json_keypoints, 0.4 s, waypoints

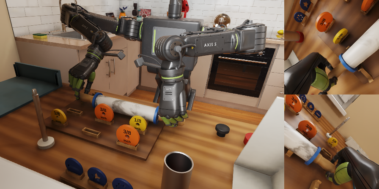R 524 -201 47, 16 -13 -98, 99 0 16, 13, tips 15 30 124, 15 72 125, 6 44 74, -10 41 66, -21 39 59. L 532 159 49, -54 27 -80, -83 -1 56, 9, tips 15 -31 123, 15 -66 125, 7 -45 63, -10 -43 56, -22 -42 51. Camera 1047 240 378, -84 -32 -44, -38 93 4
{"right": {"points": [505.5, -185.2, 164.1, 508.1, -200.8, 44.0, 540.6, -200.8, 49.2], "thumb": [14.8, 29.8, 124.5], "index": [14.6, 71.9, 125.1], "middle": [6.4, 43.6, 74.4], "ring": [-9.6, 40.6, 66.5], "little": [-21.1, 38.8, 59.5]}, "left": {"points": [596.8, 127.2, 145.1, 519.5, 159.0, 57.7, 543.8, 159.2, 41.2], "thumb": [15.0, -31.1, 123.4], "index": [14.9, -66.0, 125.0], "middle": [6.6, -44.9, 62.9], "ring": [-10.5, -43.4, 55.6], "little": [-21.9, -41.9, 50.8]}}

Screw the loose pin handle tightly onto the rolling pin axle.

{"right": {"points": [553.2, -184.1, 163.3, 517.2, -200.3, 49.6, 536.7, -200.3, 45.2], "thumb": [15.9, 38.9, 121.6], "index": [16.3, 61.2, 123.2], "middle": [6.5, 43.6, 71.9], "ring": [-9.7, 40.6, 63.9], "little": [-20.6, 39.3, 57.0]}, "left": {"points": [519.0, 127.1, 160.3, 515.9, 160.5, 44.6, 535.8, 160.8, 45.9], "thumb": [18.8, -50.8, 116.5], "index": [18.3, -46.2, 118.8], "middle": [6.6, -45.0, 62.9], "ring": [-10.7, -43.7, 55.4], "little": [-21.5, -41.9, 50.8]}}
